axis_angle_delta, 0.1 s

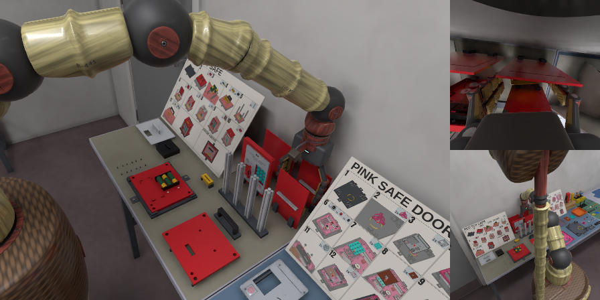R 770 -213 885, 0 1 -100, 16 -99 -1, 103. Base. Camera 207 -564 1514, 48 60 -63, 81 -58 7

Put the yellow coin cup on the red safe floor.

position: 0.0 0.1 -0.4; rotation: -0.09 -0.99 -0.12 0.3
base: 0.0 0.0 0.0
